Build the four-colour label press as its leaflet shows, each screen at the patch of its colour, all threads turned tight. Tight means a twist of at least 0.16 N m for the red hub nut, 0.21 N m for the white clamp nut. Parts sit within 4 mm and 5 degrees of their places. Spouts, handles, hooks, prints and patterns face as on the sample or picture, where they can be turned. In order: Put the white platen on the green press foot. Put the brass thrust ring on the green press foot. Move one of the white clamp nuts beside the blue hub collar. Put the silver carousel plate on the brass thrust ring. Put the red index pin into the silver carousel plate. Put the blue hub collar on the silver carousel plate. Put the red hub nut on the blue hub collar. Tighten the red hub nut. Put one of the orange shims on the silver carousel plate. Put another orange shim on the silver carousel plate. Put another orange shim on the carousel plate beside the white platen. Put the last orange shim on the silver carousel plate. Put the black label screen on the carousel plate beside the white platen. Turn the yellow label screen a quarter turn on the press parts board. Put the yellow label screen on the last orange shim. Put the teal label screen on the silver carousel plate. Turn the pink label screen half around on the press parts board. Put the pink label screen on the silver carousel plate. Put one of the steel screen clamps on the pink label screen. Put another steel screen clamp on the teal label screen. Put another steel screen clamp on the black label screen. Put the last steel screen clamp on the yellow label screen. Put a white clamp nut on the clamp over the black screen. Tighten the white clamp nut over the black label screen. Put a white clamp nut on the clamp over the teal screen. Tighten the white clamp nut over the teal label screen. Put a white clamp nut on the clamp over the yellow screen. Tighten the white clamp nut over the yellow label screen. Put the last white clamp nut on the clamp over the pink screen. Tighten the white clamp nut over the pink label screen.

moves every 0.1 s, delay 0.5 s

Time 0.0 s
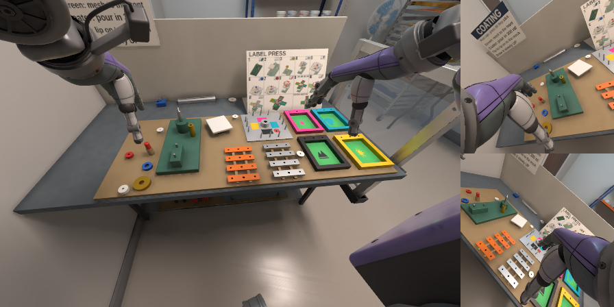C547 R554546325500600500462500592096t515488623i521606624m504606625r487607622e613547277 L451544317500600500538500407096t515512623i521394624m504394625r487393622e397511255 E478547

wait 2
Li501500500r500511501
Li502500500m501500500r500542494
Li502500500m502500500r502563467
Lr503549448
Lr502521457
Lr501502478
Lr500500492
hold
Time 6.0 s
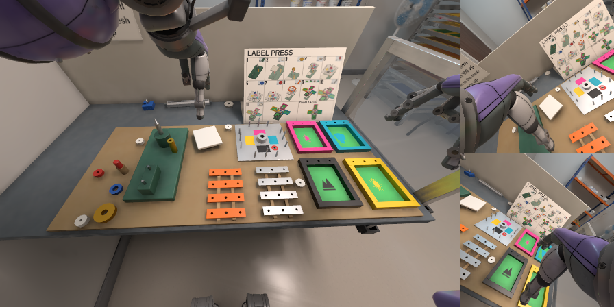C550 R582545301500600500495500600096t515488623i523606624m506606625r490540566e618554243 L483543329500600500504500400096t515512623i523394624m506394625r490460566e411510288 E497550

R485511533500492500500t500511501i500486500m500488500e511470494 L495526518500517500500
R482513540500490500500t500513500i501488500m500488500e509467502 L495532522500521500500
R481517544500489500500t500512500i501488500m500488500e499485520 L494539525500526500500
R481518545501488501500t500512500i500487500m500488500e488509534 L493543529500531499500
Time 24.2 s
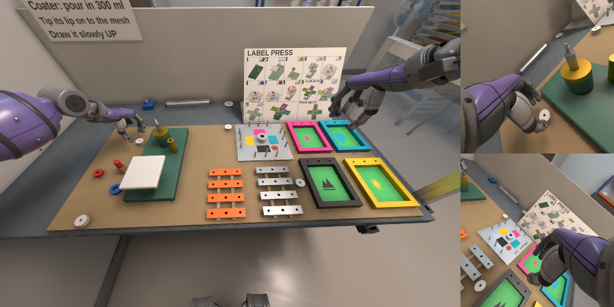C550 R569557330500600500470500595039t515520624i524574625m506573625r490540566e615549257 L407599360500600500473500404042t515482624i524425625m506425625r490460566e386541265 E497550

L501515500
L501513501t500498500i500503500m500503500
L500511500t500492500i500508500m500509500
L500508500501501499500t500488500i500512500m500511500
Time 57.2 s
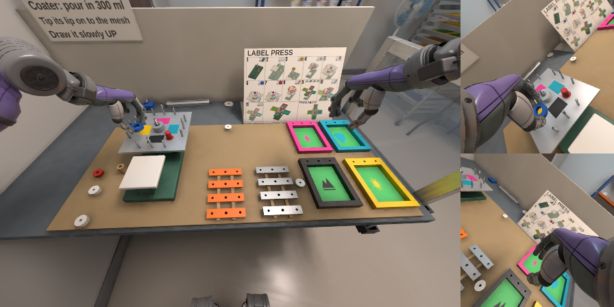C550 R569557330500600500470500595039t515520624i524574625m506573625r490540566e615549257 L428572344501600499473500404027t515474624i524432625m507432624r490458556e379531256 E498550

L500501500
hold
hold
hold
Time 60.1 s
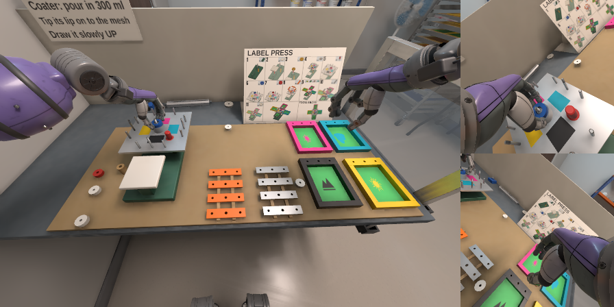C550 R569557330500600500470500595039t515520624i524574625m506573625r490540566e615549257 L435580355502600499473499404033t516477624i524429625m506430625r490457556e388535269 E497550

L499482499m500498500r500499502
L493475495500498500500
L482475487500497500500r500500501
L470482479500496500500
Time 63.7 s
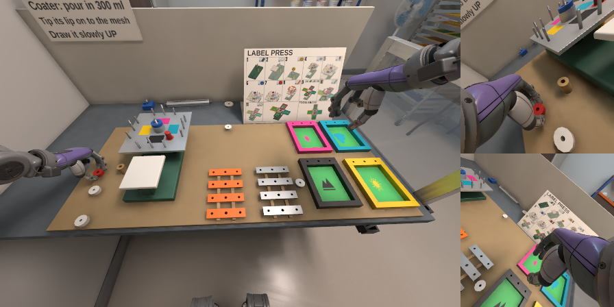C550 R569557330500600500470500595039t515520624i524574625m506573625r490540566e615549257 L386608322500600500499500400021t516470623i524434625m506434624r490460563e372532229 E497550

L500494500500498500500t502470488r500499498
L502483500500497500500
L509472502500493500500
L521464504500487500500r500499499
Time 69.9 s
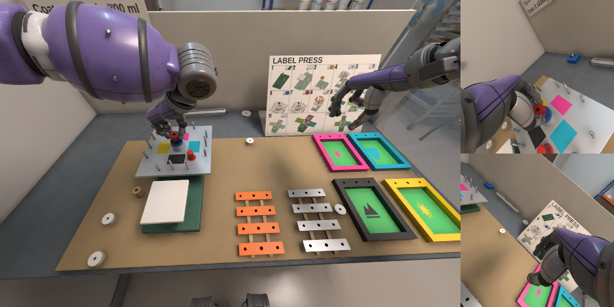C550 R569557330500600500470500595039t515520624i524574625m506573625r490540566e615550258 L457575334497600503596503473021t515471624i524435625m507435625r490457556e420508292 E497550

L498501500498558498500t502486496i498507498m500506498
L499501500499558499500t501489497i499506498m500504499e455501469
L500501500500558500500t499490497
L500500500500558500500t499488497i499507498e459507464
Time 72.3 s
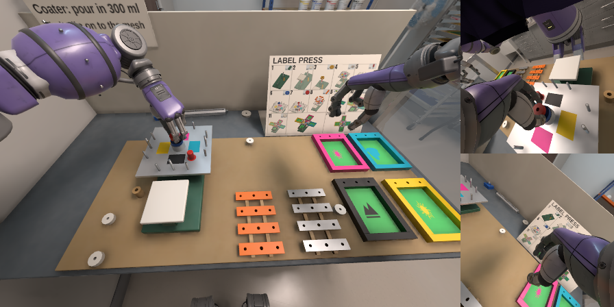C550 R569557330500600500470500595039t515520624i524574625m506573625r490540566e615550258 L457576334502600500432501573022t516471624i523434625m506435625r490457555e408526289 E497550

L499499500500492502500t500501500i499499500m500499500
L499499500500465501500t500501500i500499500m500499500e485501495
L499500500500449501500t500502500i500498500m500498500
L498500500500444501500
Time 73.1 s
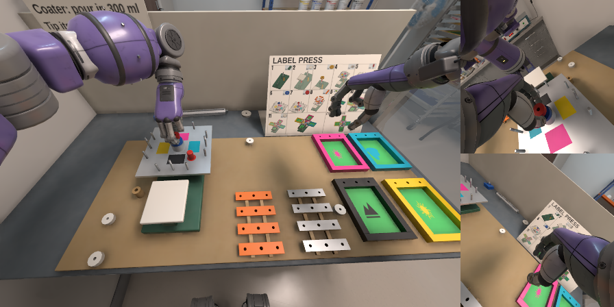C550 R569557330500600500470500595039t515520624i524574625m506573625r490540566e615550258 L457575334501600500484500599026t516474624i524432625m506433625r490457555e425520297 E497550

L500500499500443499500r500501505
L499501498500444500500r500501505
L500500499500449500500t500501500r500501504e476483469
L500499499501455499500r500501503e488474478
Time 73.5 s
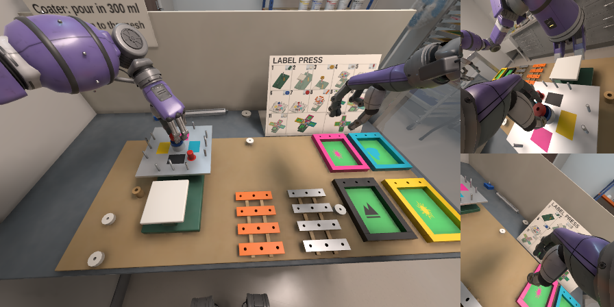C550 R569557330500600500470500595039t515520624i524574625m506573625r490540566e615550258 L457576334500600500417499556029t516475624i524430625m506431625r490458557e408520289 E497550

L501500499501459500500
L500500499500462500500e499476489
L501499499500465499500e499490494
L501500499500466499500e497504498
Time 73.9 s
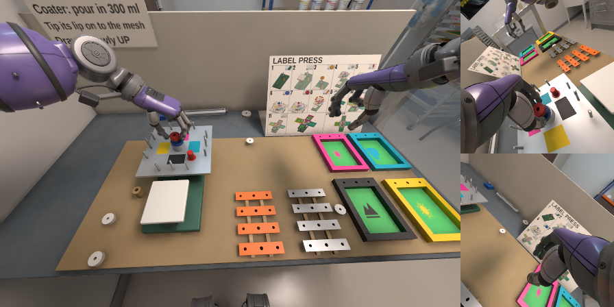C550 R569557330500600500470500595039t515520624i524574625m506573625r490540566e615550258 L457576334499600500402499478030t515475624i524430625m506431625r490459564e392517274 E497550

L500500500500464500500e501507504
L500500501500460500500
L501500501500456500500
L501499501501450500500
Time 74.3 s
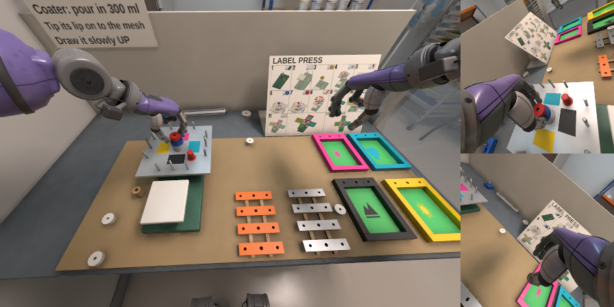C550 R569557330500600500470500595039t515520624i524574625m506573625r490540566e615550258 L457576334499600500430500428031t515476624i524430625m506431625r490460566e389506267 E497550

L501499501501445500500e534489532
L501500501500444500500
L500500501500443500500e544493533
L500501500499443501500
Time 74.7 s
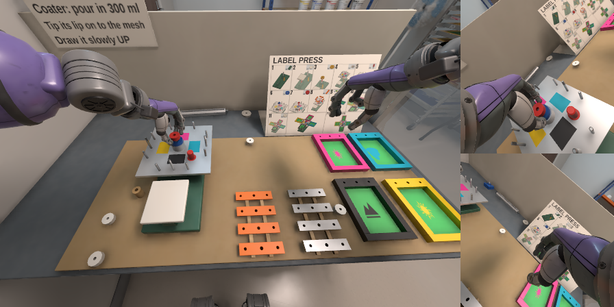C550 R569557330500600500470500595039t515520624i524574625m506573625r490540566e615550258 L457575334500600499477500403031t515476624i524430625m506431625r490460566e390507268 E498550

L501500500499446501500e542502526
L501501499499464500500
L501500500500485500500
hold
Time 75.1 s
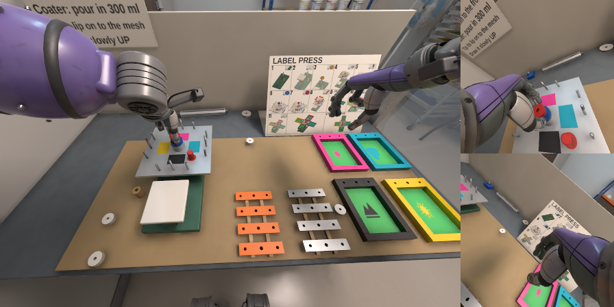C550 R569557330500600500470500595039t515520624i524574625m506573625r490540566e615550258 L457575334501600500553500415031t515476624i524430625m506431625r490460566e402504280 E497550

hold
hold
hold
hold
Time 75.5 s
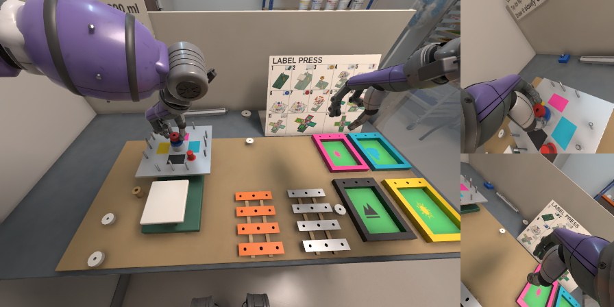C550 R569557330500600500470500595039t515520624i524574625m506573625r490540566e615550258 L457576334501600501592500462031t515476624i524430625m506431625r490460566e417504290 E497550

L500501500
hold
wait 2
Lt500496500i500505500m500505500
L500500500499504500500
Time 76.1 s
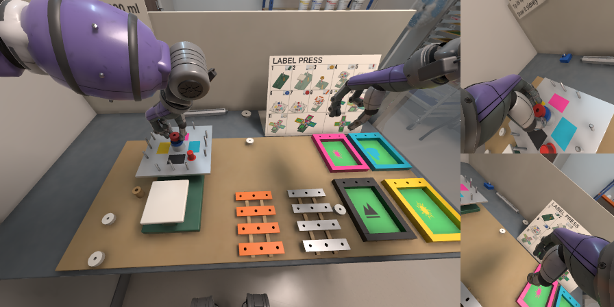C550 R569557330500600500470500595039t515520624i524574625m506573625r490540566e615550258 L457575334500600501593500462031t515476624i524430625m506431625r490460566e418505291 E497550

L500500499500523500500t500496500i500504500
L499500499500543500500t500496499i500502499m500503498e469495481
L499500499500554500500t501485496i499508498m500508497r500499498
L499500499500556500500t501475491i498512496m500512495r500500497e457502469
L499500499500556500500t500475491i498512496
L499499499500556500500i498512496m499513495r500500497e460509465
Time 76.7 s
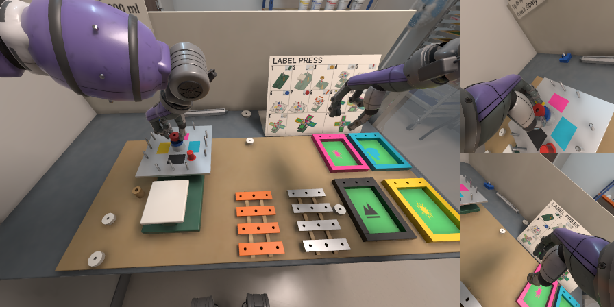C550 R569557330500600500470500595039t515520624i524574625m506573625r490540566e615550258 L457576334500600500592500460025t515474624i524434626m506433626r490460566e418505291 E497550

L498499500500551499500t499477492m499513495r500500497
L498500500500547499500t499479493i498511497m500512496
L498500500500544499500t499481494i499510497m500511496r500499497e486504483
L498500500500540500500t498483495i499509498m500510497
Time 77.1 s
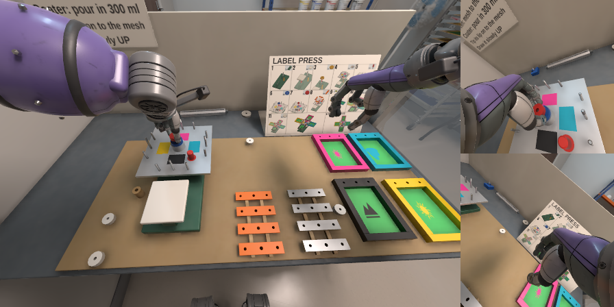C550 R569557330500600500470500595039t515520624i524574625m506573625r490540566e615550258 L457576334500600500545500411022t517472624i524435625m506435625r490460564e403504281 E498550

L499499501500537500500t498485496i499508498m500509497r500499497
L499500502500537499500t497488497i498507498m500508497r500499498e495524502
L499500502500539499500t498489497i499506498m500507497e496537507
L498499501500542499500t497490497i499504499m500506498r500499499e503539512
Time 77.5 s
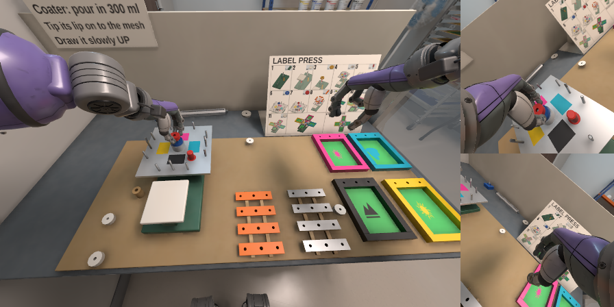C550 R569557330500600500470500595039t515520624i524574625m506573625r490540566e615550258 L457576334500600499471499404021t517471624i524435625m506434625r490460560e390508269 E497550

L498500501499546500500r500499499
L499500502499552500500t497489497i499506499
L500499502499555499500t498488497i499508498m500508497
L500499502500556499500
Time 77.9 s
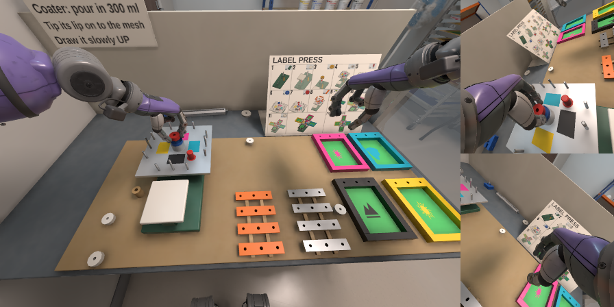C550 R569557330500600500470500595039t515520624i524574625m506573625r490540566e615550258 L457576334499600500425499434022t516472624i524435625m506434625r490458557e387512267 E497550

L500500502500556500500e544502536
L501500501500557501500t497489497i498507498e548494534
L501499502499558501500
L501499501499556501500t497490497i498506498e546493523
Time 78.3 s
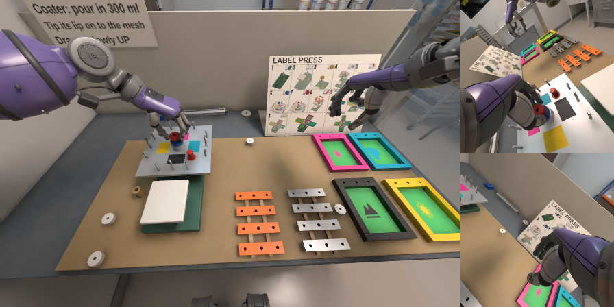C550 R569557330500600500470500595039t515520624i524574625m506573625r490540566e615550258 L457576334499600501400499495023t516472624i524434626m506434626r490457556e392524275 E497550

L502499501500557501500e543482518
L502499501500556501500m500507498e536480512
L502499501499540501500t499496499i500503499m500503499
L502499500499518501500t501500500i501500500m500499500e512491503
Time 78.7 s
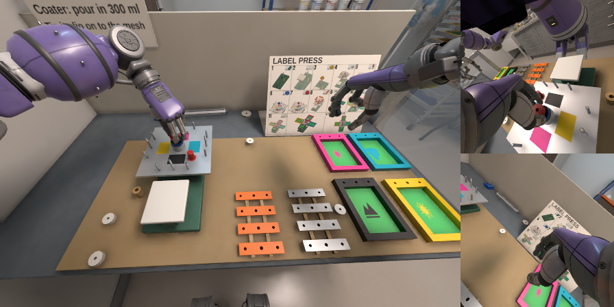C550 R569557330500600500470500595039t515520624i524574625m506573625r490540566e615550258 L457576334500600501428499570022t516472624i524435625m506434626r490457556e409526289 E498550

L501499500500489500500t500501500i500499500e499492499
L500499500500462500500t500502500i500498500m500498500
L500500500500447500500t499502500i499498500m500498500e471501489
L499501500499443500500m500498500
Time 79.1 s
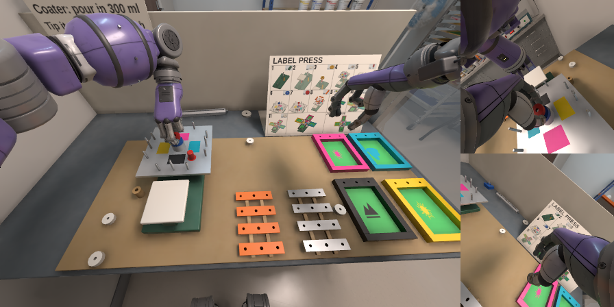C550 R569557330500600500470500595039t515520624i524574625m506573625r490540566e615550258 L457576334501600501501499600023t515472624i524435625m506434626r490457556e425520297 E498550

L499499500500443499500i500499500
L500499499500444499500
L500499499500443499500e453495468
L500499499500443499500r500500501
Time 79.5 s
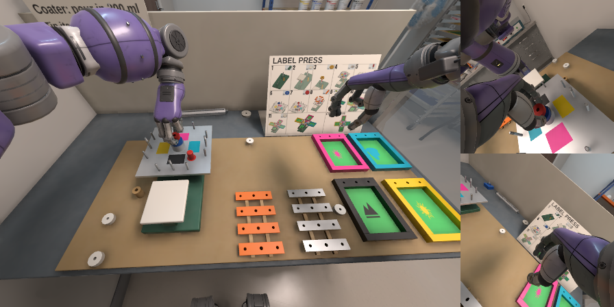C550 R569557330500600500470500595039t515520624i524574625m506573625r490540566e615550258 L457576334500600501493499600027t516473624i524432625m506431626r490457556e425518297 E497550

Re501498499 L500499499500442499500t500501500r500501505e461489463
L500501499500443499500r500502506
L500499499500450499500r500502506e479481471
L500499499500456499500m500501499r500501505
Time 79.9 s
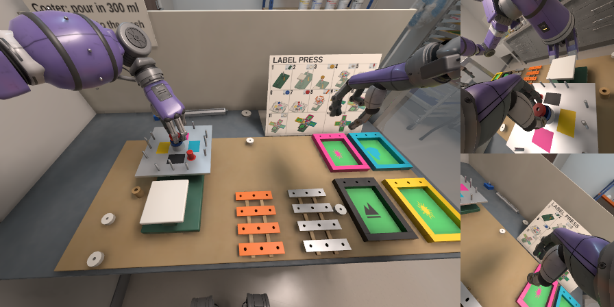C550 R569557330500600500470500595039t515520624i524574625m506573625r490540566e615549258 L457575334499600501422499563030t516475624i524431625m506430626r490457556e408518288 E497550

L500500499500461499500
L501500499500463499500t499500500r500500502
L501500499500466500500e501486495
L501500499500467500500r500500501e499501499
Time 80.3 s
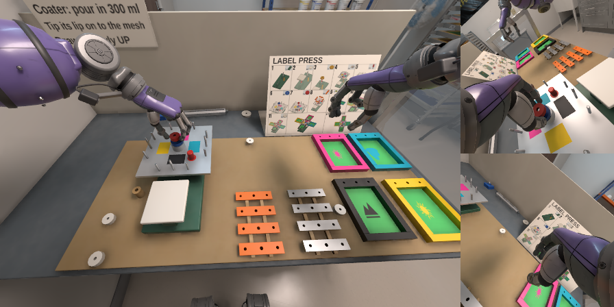C550 R569557330500600500470500595039t515520624i524574625m506573625r490540566e615549258 L457576334499600500401499486030t516476624i524431625m506429626r490458560e393514274 E498550

L500501500500464500500e497514503
L500500501500458500500
L500499502501452500500
L501498502501447500500
